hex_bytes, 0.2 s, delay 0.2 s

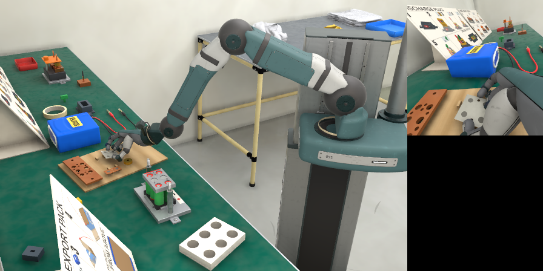R -303 755 1246, -69 59 -41, -51 0 86, 29, tips 16 17 107, 16 77 108, 6 44 65. Base. Camera 776, 0 48 88, 100 -1 0

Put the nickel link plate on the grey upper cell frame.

8298017E5800800800DB380080080080080080080080D7ED800800800
